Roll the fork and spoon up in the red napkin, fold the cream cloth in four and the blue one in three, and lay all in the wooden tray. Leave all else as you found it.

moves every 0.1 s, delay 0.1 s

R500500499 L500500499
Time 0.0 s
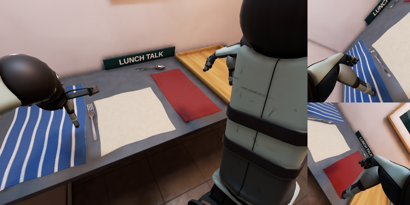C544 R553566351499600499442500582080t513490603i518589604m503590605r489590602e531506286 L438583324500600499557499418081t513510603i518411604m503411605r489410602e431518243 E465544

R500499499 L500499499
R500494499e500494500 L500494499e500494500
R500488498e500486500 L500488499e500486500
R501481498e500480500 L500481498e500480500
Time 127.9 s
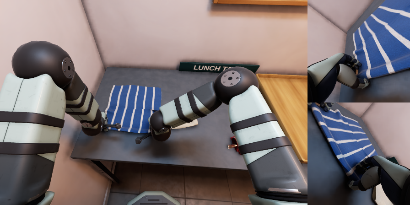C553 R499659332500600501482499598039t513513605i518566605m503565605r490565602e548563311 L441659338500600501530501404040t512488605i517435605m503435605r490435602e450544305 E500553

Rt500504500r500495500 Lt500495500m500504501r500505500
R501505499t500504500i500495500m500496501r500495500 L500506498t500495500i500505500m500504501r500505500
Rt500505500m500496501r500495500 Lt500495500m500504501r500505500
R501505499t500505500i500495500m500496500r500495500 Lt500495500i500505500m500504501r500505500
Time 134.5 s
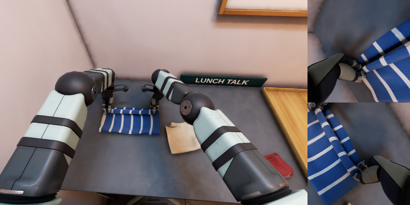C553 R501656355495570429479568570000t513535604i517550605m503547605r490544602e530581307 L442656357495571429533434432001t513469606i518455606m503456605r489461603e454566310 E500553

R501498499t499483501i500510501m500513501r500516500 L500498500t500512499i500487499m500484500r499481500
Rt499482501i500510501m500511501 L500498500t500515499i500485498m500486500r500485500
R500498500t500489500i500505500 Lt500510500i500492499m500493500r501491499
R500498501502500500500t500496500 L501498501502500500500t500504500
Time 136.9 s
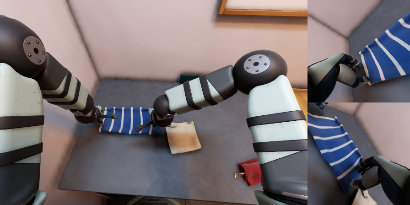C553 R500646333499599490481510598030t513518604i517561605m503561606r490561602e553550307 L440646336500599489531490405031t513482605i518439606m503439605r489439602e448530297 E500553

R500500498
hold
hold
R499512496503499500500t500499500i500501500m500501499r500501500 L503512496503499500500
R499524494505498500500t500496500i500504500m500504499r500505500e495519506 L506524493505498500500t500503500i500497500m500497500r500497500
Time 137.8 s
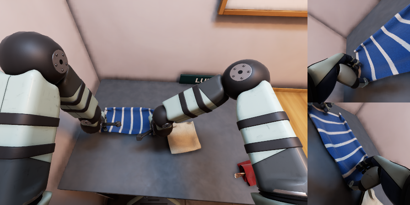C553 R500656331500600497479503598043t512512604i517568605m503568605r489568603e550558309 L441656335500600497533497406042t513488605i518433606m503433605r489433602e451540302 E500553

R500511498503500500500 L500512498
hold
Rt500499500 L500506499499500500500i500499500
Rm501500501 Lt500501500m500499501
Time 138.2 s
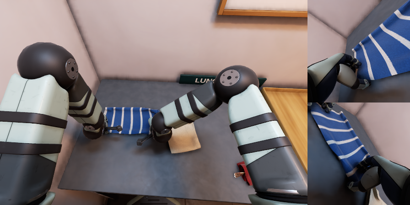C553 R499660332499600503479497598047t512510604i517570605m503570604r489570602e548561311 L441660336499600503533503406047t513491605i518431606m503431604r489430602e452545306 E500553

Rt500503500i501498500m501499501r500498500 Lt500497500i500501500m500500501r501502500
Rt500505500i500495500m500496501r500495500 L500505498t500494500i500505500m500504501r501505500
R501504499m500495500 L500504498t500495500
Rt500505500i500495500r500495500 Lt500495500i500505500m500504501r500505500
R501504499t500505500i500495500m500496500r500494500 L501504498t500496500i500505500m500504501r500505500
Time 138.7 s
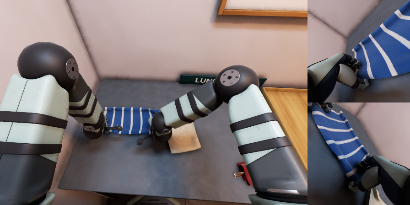C553 R500660332499600503479497598043t512511604i517567605m503567605r489566603e548561311 L441659336499600503533503406042t513488605i518434605m503433605r490434602e452544305 E500553

Rm500496500r500494500 Lt500496500i500505500m500505501
Ri500496500m500496501r500494500 Lt500496500i500506500m500505500r500504500
R501504499t500505500i500496500m500496501r500494500 L500504498t500496500i500506500m500505500r500504500
Ri500496500m500496500r500494500 Lt500495500i500506500m500505500r500504500
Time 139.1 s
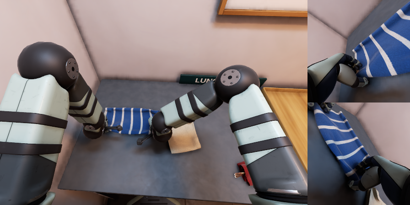C553 R500660332499600502479497598036t513514605i517563605m503563605r489560603e548561311 L441659336499600503533503406033t513484605i518438606m503438605r490439602e452544305 E500553

R501504499t500505500i500496500m500496500r500494500 L500504498t500495500i500507500r500504500
Rt500505500i500496500m500496500r500494499 Lt500495500i500507500m500504501r500504500
R501504499t500506500m500496501r500494499 L501505498t499495500i500507500m500504501r500504500
Rt500506500i500496501m500496501r500494500 L501505498t499494499i500508499m500505500r500504500
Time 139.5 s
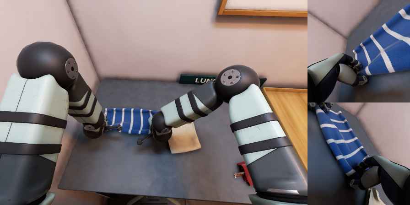C553 R500660332499600502479497598029t513517605i517559605m503558605r489553603e548561311 L441659336499600503533503406024t513479605i518443606m503443605r490444602e452544305 E500553

Rt500506499i500496500m500496500r500495500 L501505498t500494500m500505500r500504500
R501504499t500506500i500495500m500495500r500495500 Lt500494500i500503499m500505500r500504500
Rt500505500i500494500m500495500r500494500 Lt500494499m500505500r500504500
Rt500505500m500495500r500494500 L500505498t500492499m500505500r500504500
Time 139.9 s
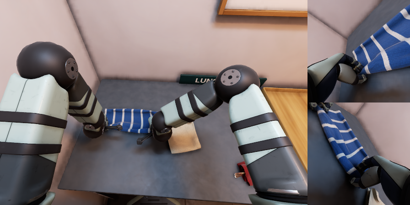C553 R500659333499600503479497598019t513523605i517555605m503554605r489547602e548561310 L441659336499600503533503406015t512476605i518447606m503449605r490449602e452544305 E500553

Rt499507500i500494500m500495500r500494500 Lt500492499m500505500r500504500
R501505499t499508500i500493500m500495500r500494499 Lt501494499i500503499m500501500r500504500
Rt499504499i500496499m500494500 L500505498t501486495i499509498m500503499r500504500
Ri500499499m500494500 Lt502478491i499513496m500505498
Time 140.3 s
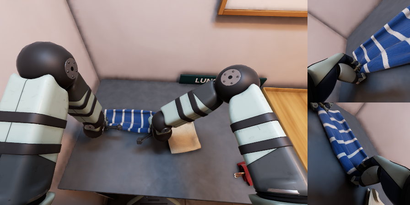C553 R499659333499600503479497598013t513525606i517550606m503550606r489541603e548561311 L441659337499600503533503406009t512472605i518448605m503452605r490454602e452544305 E500553

Rt499506498i500498499m500498499r501500499 L500504499t503476490i499514495m500506498
R502505498t500517496i500492498m500498499r501502500 L500504499
Rt501525492i500487496m501496497
R502503499t502530489i499484494m501493497 L500502500m501505498r500501500
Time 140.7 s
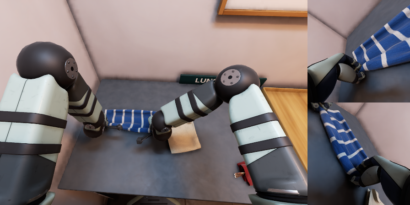C553 R499659333499600503479497598010t514526605i517549606m503548605r489540602e548561311 L442659337499600502533502406003t513469604i517453605m503454604r490456602e452544305 E500553

R502491503t501525489 L500491503
R502478507 L500477508499500500500i500511496
R502466510499500500500 L499466511
R501461512498500500500 L500461512499500500500r500502500
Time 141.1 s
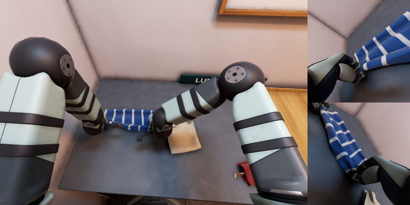C553 R500655334500600502479498598001t515533604i517547605m504546604r490543603e550557309 L442655338499600501533501406002t513467604i517453605m504454604r490456602e452540302 E500553

R501456518r500498499e514472491 L500456517t502479491m500506498
R502453524e515473489 L501452524
R502451526e513474488 L501451527
R502450527e510476488 L502450528i499512495r500502499
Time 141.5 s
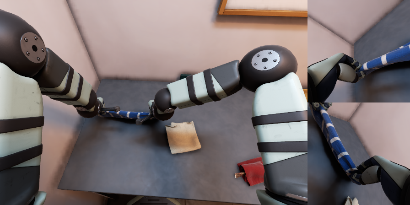C553 R500637342499600500479500598000t515533604i517547606m504546604r489542603e555545306 L442637345500600500533501406001t513468604i518453605m504454605r489456603e450526294 E500553

R502454525e507480490 L501453525
R502461522e503485492 L501461521
R501476514e501491495 L500476513t502478490
Re500497498
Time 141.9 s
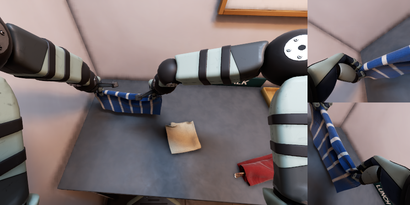C553 R501618352499600500479500598000t515533604i517547606m504546604r489542603e559536301 L443618356500600500533500406001t513468604i518453605m503454605r489457603e449518285 E500553

R500500499 L500500500
hold
L500501499500500500500
hold
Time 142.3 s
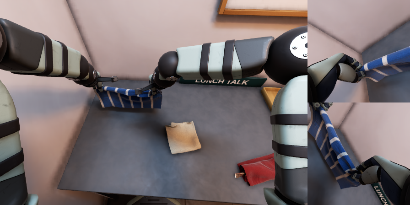C553 R501615354499600500479500598000t515533604i517547606m504546604r489542603e559535300 L443615357500600500533500406001t513468604i518453605m503454605r489457603e450517285 E500553

hold
hold
hold
hold
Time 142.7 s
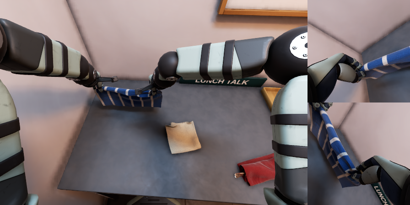C553 R501615354499600500479500598000t515533604i517547606m504546604r489542603e559535301 L443616357500600500533500406001t513468604i518453605m503454605r489457603e450517285 E500553

hold
hold
hold
hold
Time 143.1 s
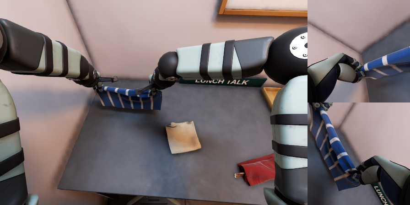C553 R501615354499600500479500598000t515533604i517547606m504546604r489542603e559535301 L443616357500600500533500406001t513468604i518453605m503454605r489457603e450517285 E500553

hold
hold
hold
hold
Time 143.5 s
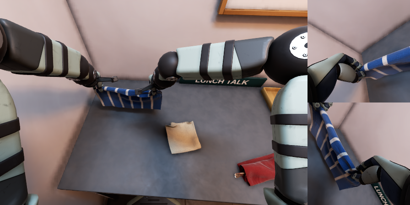C553 R501615354499600500479500598000t515533604i517547606m504546604r489542603e559535301 L443616357500600500533500406001t513468604i518453605m503454605r489457603e450517285 E500553

hold
hold
hold
hold
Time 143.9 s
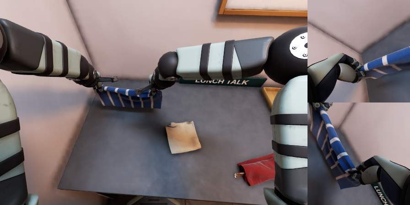C553 R501615354499600500479500598000t515533604i517547606m504546604r489542603e559535301 L443616357500600500533500406001t513468604i518453605m503454605r489457603e450517285 E500553

B500496500
B499491499
B499484499
B499478499
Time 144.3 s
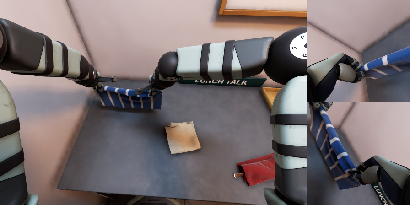C553 R501615354500600500479500598000t515533604i517547606m504546604r489542603e560535300 L443616357500600500533500406001t513468604i518453605m503454605r489457603e450517285 E500553

B499471498
B499465498
B499459498
B499454497
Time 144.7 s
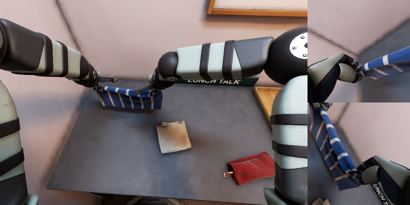C553 R501615354500600500479500598000t515533604i517547606m504546604r489542603e559535301 L443616357500600500533500406001t513468604i518453605m503454605r489457603e450517285 E500553

B498450496
B498446497
B498441497
B498437496
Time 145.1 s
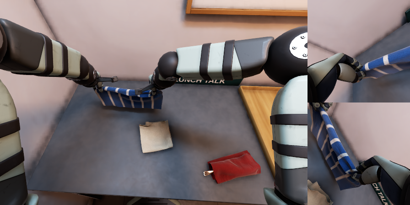C553 R501615354500600500479500598000t515533604i517547606m504546604r489542603e559535300 L443616357500600500533500406001t513468604i518453605m503454605r489457603e450517285 E500553

B497434496
B497432496
B497429496
B498428495
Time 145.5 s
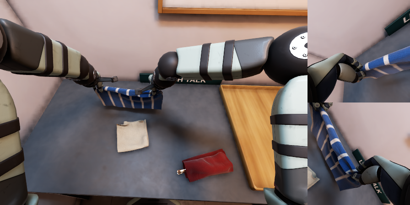C553 R501615354499600500479500598000t515533604i517547606m504546604r489542603e559535300 L443616357500600500533500406001t513468604i518453605m503454605r489457603e450517285 E500553

B498427495
B497427495
B497426496
B497428496
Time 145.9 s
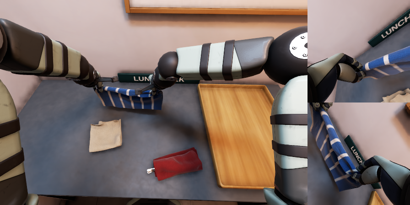C553 R501615353499600500479500598000t515533604i517547606m504546604r489542603e559535300 L443616357500600500533500406001t513468604i518453605m503454605r489457603e450517285 E500553

B498430496
B498432496
R499501500500500499500 B498433496
B497437496
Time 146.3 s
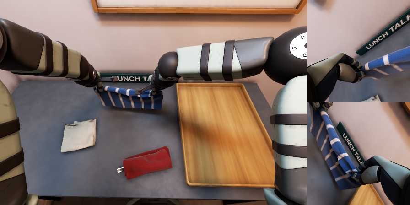C553 R501615354499600500479500598000t515533604i517547606m504546604r489542603e559535301 L443616357500600500533500406001t513468604i518453605m503454605r489457603e449517285 E500553

B497441496
B498445496
B499450497
B499454497
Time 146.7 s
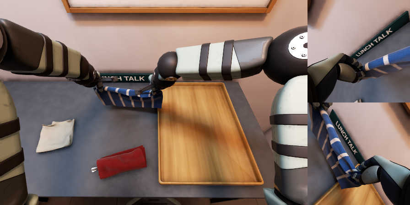C553 R501615354500600500479500598000t514533604i517547606m504546604r489542603e558535301 L442615357500600500533500406001t513468604i518453605m503454605r489457603e449517285 E500553

B498459498
R499500498 B498465498
B499471498
B500477498
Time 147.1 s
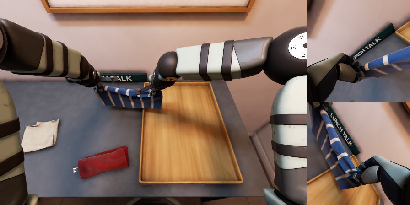C553 R501615354500600500479500598000t514533604i517547606m504546604r489542603e558535300 L442616357500600500533500406001t513468604i518453605m503454605r489457603e449517285 E500553

B500483499
B500490500
hold
L498500498
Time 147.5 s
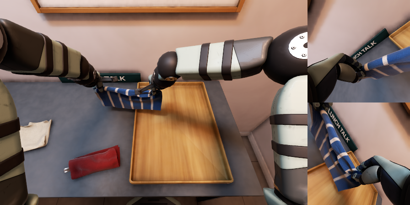C553 R500615354500600500479500598000t514533604i517547606m504546604r489542603e558535300 L442616357500600500533500406001t513468604i518453605m503454605r489457603e449517285 E500553

hold
hold
hold
hold
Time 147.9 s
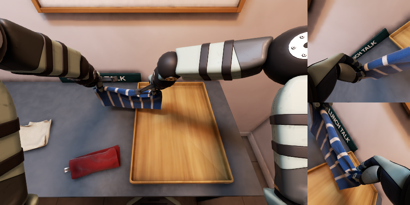C553 R501615354500600500479500598000t514533604i517547606m504546604r489542603e559535301 L443616357500600500533500406001t513468604i518453605m503454605r489457603e450517285 E500553

hold
hold
hold
hold
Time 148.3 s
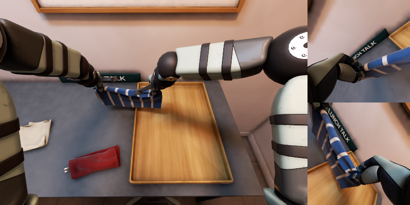C553 R501615354500600500479500598000t514533604i517547606m504546604r489542603e558535301 L443616357500600500533500406001t513468604i518453605m503454605r489457603e450517285 E500553

hold
hold
hold
hold
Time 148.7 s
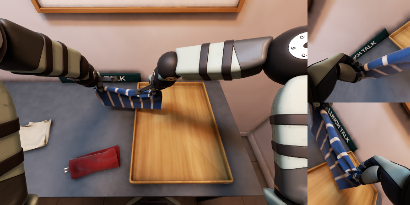C553 R501615354500600500479500598000t514533604i517547606m504546604r489542603e558535301 L443616357500600500533500406001t513468604i518453605m503454605r489457603e449517285 E500553

hold
hold
hold
hold
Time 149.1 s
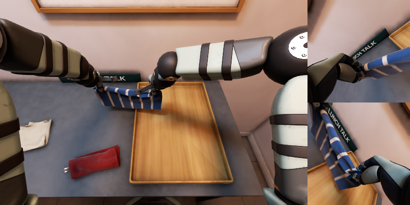C553 R501615354500600500479500598000t514533604i517547606m504546604r489542603e558535301 L443616357500600500533500406001t513468604i518453605m503454605r489457603e449517285 E500553

hold
hold
hold
R515501510502501500500t501520491 L515501508502503500500t502480491i499511495
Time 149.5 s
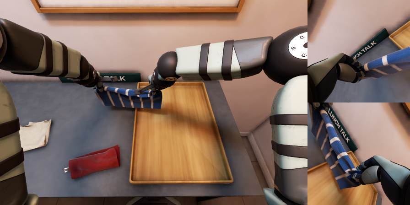C553 R501615354500600500479500598000t514533604i517547606m504546604r489542603e558535301 L443616357500600500533500406001t513468604i518453605m503454605r489457603e449517285 E500553

R531501521503502500500t500518492i500488495m500496498 L531501518503507501500t501482493i499510497m500505498
R543502528504502500500t500517493i500488496 L542501525504509501500t501483493i498509497
R546502531505502501500t500516494i500489496m500497499 L546502527505510501500t501484494i498508497
R546501531506502501500t500515494 L545502527505510501500t501485494r500502500
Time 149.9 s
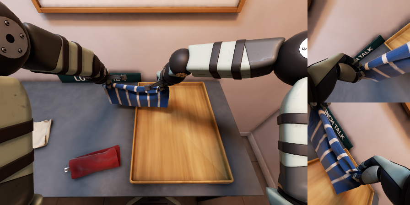C553 R511616361500600503481497598001t515533604i517547606m504546604r489542603e565537300 L453616364499600504525504403001t514468604i518453605m503454605r489457602e455520288 E500553

R545501531506502500500t500515494i500490496 L544501526505510501500t501485495
R545501531505503500500 L544501526505510501500t501486495
R546501532505503500500t499514495e522514499 L545502527505511501500i500508497m501504499e512521514
R545502531505502500500 L545502527505511501500e508524516
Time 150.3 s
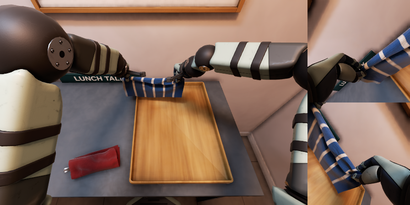C553 R530616375499599511484489598001t515533605i518546606m504546605r489542603e576540300 L471616376498599511511511401002t513468604i517453605m503454605r489458603e463527292 E500553

R545502531505502500500 L544502528506510501500e506527517
R543504531506502500500i499491497 L542504527506509501500e510530516
R539509529506502500500 L538510525506509501500e509534516
R527523522507502500500 L527523520507506500500e504538517
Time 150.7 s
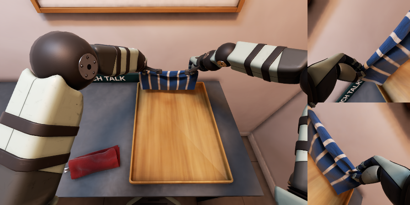C553 R548617389499598518487482598001t515533605i518547606m504546605r489542603e583546299 L490617388499598518496518402002t514468604i518453605m504454605r489458603e467538299 E500553

R513536513508501500500r500498499 L512536511508503500500t500487495e499537516
R503541495508500500500 L502541494508501500500e492526512
R500539478506500500500 L499539478507500499500
R500535466505500501500 L499535467505500499500
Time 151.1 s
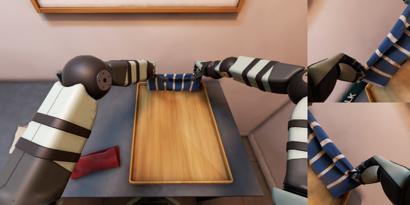C553 R556630394500596528488473595001t515533605i518547606m504546605r489542603e586556301 L497630393499596527490527404002t514468604i518452605m504454606r489458603e467552304 E500553

R500533464505500500500 L500533464504500500500e498508503
R500530466504500500500 L500530465504500500500e494510504
R499527468503500500500 L498527468503500500500
R499523470 L498523470502500500500
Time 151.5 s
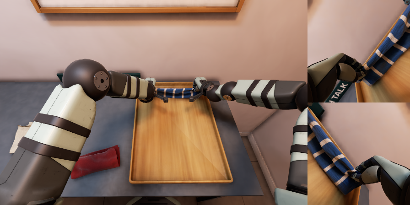C553 R556643382500594534489466593001t515533605i518547606m504546605r489542603e593561299 L497643380499594534490534406002t514468604i518452605m504454606r489458603e465555306 E500553

R500520470502500500500 L499520471502500500500
R501518471502500500500 L500519471e495512504
R501518474 L500518473501500500500e492514505
R500512484501500500500 L499512483
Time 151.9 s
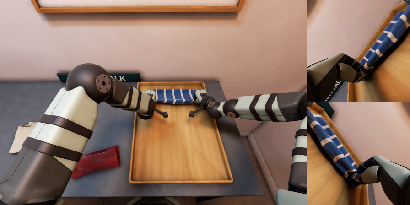C553 R556652370499593537489463592001t515533605i518547606m504546605r489542603e597565297 L497652369500593537490537407002t514467604i518452605m504454606r489458603e465558307 E500553

L499505493501500500500
R500501498 L499500499
hold
hold
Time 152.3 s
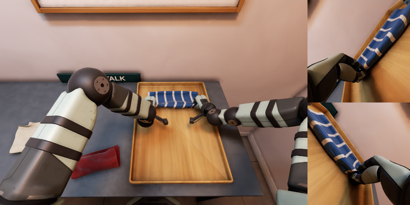C553 R556655365499593538489462592001t515533605i518547606m504546605r489542603e598567296 L498655364500593538490538408002t514467604i518452605m504454606r489458603e464561308 E500553

R499500499 Li499508497m500504498
R499500499499500500500t499507497i500496498m500501500r500503500 Lt499493497i499503498m500500499r500496500
Rt498495499i500506499m500508500r500508500 L499500499499500500500t499505500i500495500m500492500r500489500
R500500499t498488499i500512499m500512500r500516500 L499500498t499513500i500489500m500487500r500486500
R500500498t498486500i500513500m500511500r501512500 Lt498514500i500489500m500488500r501485500
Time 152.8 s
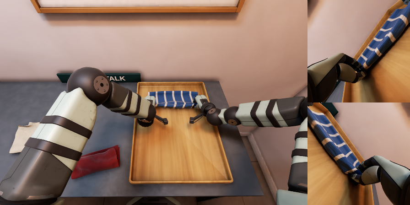C553 R556655365499593537489463592006t514531604i518549605m504551605r489547603e598567296 L497655364499593537490537407007t514469604i518449605m504450605r489452603e464561308 E500553

R499500497498500500500i500509500r501509499 L500500498499500500500t499510500r501491499
R499500494493500500500t500495500i500503500r501505499 L499500494493500500500i500497500
R499500490488500500500t500499500r500503500 L499501490488500500500t500501500
R499500487485500500500e502491497 L500501487485500500500
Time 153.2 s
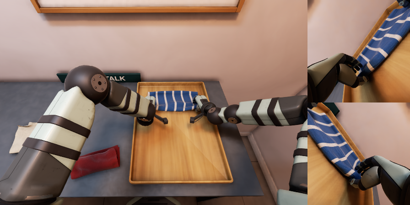C553 R556655364499595531489470595028t513519604i518560605m504560605r490559602e598565296 L497655363499595531490530405029t513481604i518440605m504440605r490440602e463560308 E500553

R500501485485500499500e500490498 L500501484484500500500
R500499483487500499500 L500499483486500500500
R499495481489500500500 L500496481489500499500
R500485481491500500500 L499486481492500500500
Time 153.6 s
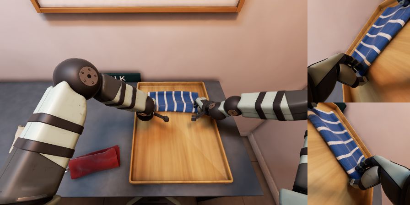C553 R556654357500599511489489599028t513519604i518560605m504560605r490560602e598561295 L498655356500599510490510401029t513481604i518440605m504440605r490440602e460555307 E500553

R500475481493500500500 L499475481494500500500
R497468482495500500500 L499467482495500500500
R491467481496499500500 L497467482496501500500
R477474479496497500500 L492474479496503500500
